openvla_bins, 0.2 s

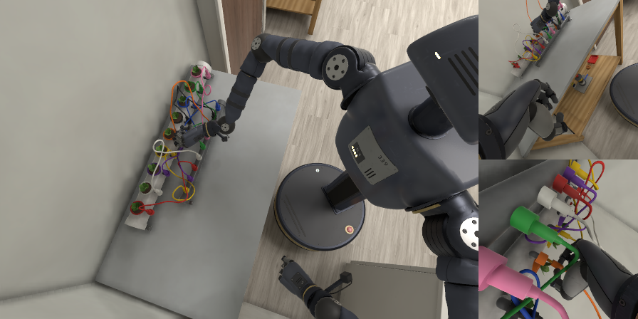R -265 -110 1084, -86 -36 36, -46 85 -27, 0, tips 19 36 105, 19 57 107, 6 45 62, -10 43 56, -22 42 51. L 180 374 886, 5 33 94, 67 69 -27, 11, tips 17 -28 107, 18 -65 108, 6 -43 74, -10 -40 66, -21 -39 60. Base. Camera 1106, -5 -33 -94

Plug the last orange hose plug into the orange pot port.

129 129 130 128 128 128 0 127 129 127 128 127 128 128 128 128 128 128 128 128 128 128 128 128 128 128 128 128 30 128 128 128 128 128 128 128 128 128 128 128 128 128 128 128 128 128 128
